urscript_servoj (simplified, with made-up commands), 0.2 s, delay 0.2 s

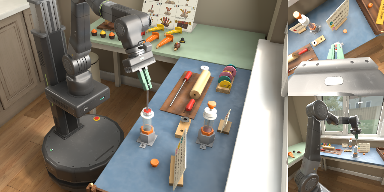R joints 7 26 63 -1 63 3, 657 -139 269, 46 -7 -89, -16 -99 -1, 7. Torso joints 284. Camera 1196 -822 852, -51 63 -58, 78 63 0
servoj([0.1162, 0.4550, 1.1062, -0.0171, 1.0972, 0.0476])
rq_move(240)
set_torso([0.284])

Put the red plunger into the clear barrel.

servoj([0.1168, 0.4828, 1.2349, -0.0163, 0.9402, 0.0499])
rq_move(255)
